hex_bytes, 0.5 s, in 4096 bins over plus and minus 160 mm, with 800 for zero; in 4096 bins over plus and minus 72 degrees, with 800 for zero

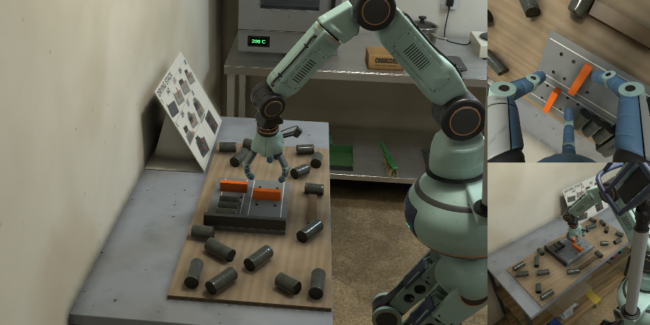R 84 877 1720, 4 96 29, -15 29 -94, 80, tips 0 -48 146, 41 24 147, -42 24 147. Base. Camera 993, 1 44 90, 100 -2 0

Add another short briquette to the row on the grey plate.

D584DD9BF90882084F6ED800800800800800800800800800800800800
